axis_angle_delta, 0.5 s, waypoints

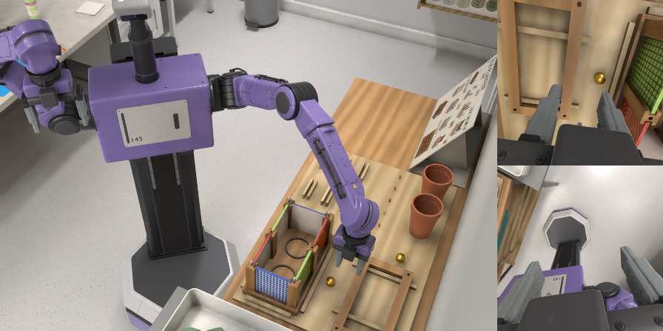R 373 -200 600, 0 0 -100, 0 -100 0, 94. L 612 442 180, 0 0 -100, -64 -76 0, 46. Base. Camera 1416 24 1454, -68 13 -72, 20 98 -1

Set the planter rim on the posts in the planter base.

right position: 0.0 0.0 0.0
left position: -0.4 3.0 -3.2; rotation: 0.08 -0.04 1.00 1.8
base: 0.0 0.0 0.0
